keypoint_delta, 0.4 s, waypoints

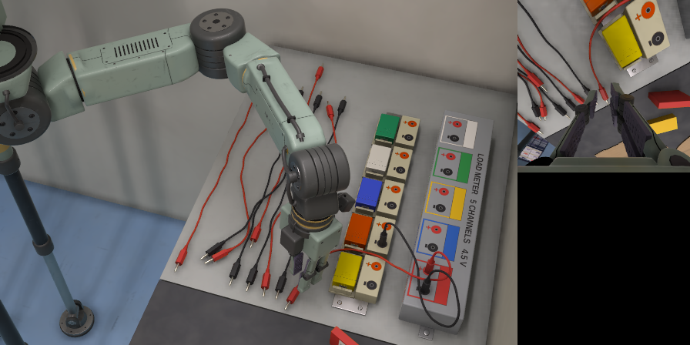R 66 1022 639, -5 100 -4, 64 0 -77, 22. Base. Camera 1084, -1 77 64, 100 1 0

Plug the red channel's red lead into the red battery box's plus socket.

R492529499496499487516499511 B500500500
